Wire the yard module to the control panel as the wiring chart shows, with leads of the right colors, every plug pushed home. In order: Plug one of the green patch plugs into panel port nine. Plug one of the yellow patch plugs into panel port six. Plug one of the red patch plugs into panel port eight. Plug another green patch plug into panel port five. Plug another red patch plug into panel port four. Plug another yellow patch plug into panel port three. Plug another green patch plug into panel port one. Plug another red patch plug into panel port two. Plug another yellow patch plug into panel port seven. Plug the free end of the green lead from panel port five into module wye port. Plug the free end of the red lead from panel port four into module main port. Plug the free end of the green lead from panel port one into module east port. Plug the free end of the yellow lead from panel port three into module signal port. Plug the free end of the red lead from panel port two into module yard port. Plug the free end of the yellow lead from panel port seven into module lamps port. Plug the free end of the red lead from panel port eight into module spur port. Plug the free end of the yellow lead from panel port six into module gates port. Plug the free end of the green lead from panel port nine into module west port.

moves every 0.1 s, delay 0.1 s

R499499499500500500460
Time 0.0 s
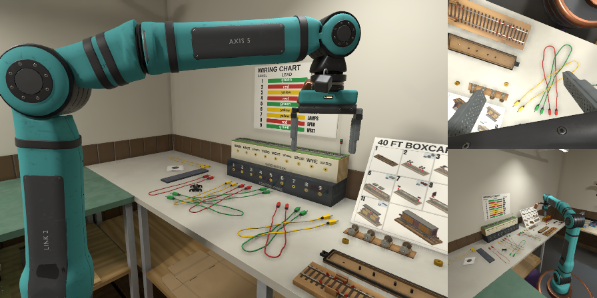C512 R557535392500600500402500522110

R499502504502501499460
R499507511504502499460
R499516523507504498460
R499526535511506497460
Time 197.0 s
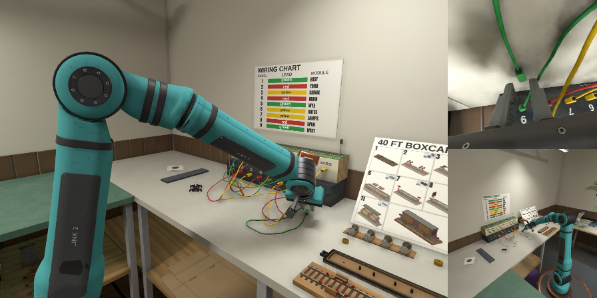C512 R575601462534571562412500548021

R499510499
R499509500
hold
hold
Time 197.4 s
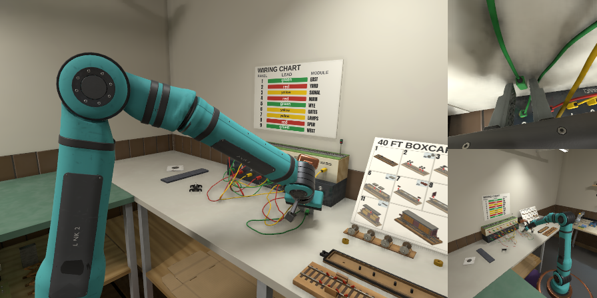C512 R575604462534571562412500548021

R499498499
R499498499500500500479
hold
hold
hold
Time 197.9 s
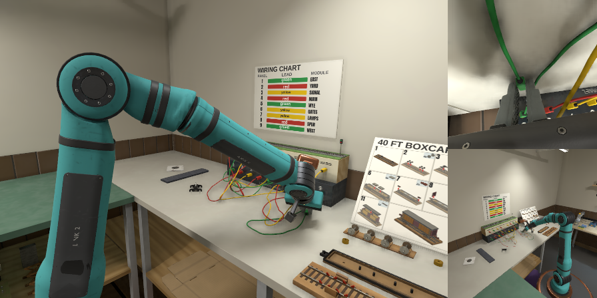C512 R575604462534571562412500548011

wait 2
R503493493
R505485487
R501473480500501499500
R493463478500502499500
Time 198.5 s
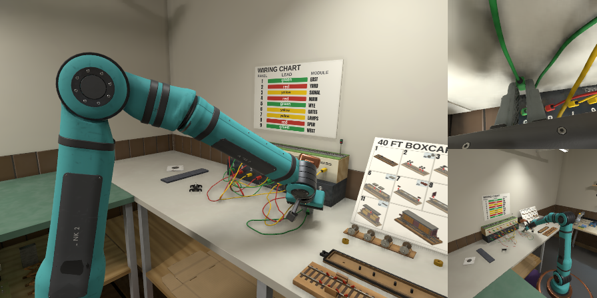C512 R576603460533571562412499548011

R483453481500504500500
R476448487499504500500
R470446498499505500500
R466448508500505500500
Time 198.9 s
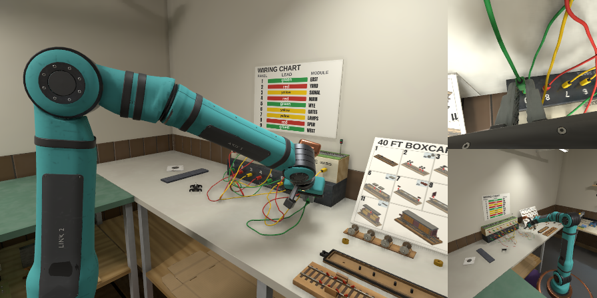C512 R572588454536571561414500551011

R464453520500505500500
R463459529500505500500
R464467538500505500500
R464474544501504500500
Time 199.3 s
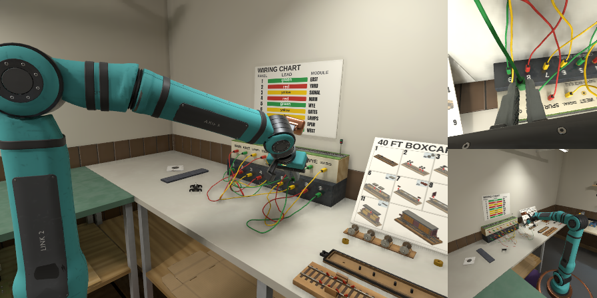C512 R559571460540571558418500557011

R466482549501504500500
R468488552501504500500
R470493555501504500500
R472496556501504500500
